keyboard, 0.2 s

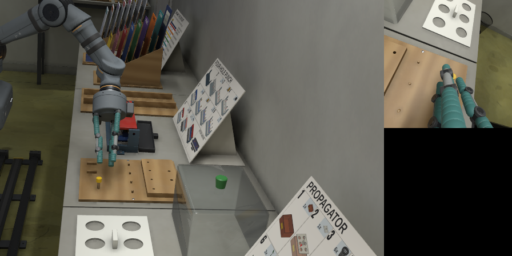R -164 661 1429, 12 71 -70, -31 -64 -70, 31. Base. Camera 742, 4 35 93, 99 -12 0

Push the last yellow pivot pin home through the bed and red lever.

> a5 f3 s2 i1 e5 l6
